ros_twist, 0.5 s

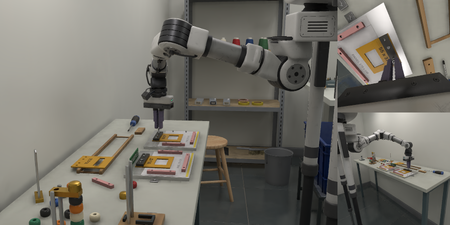R 687 -239 59, 1 0 -100, 98 -19 1, 8. Base. Camera 429 1196 425, 15 -97 -21, -99 -15 -1

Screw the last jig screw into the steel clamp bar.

twist: {linear: {x: -0.001, y: -0.006, z: -0.017}, angular: {x: 0.00, y: 0.00, z: 0.00}}
gripper: {position: 0.000}
cmd_vel: {linear: {x: 0.000, y: 0.000}, angular: {z: 0.000}}
